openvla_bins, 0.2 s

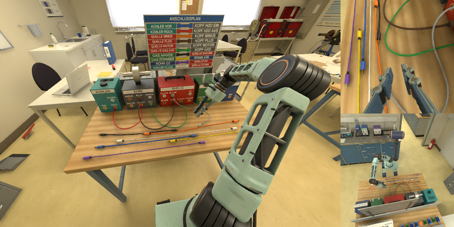R 172 -6 714, -54 71 45, -25 -64 73, 24. Base. Head -9 41. Camera 546, 0 -75 -66

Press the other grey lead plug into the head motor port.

130 131 127 126 125 126 44 128 128 128 128 128
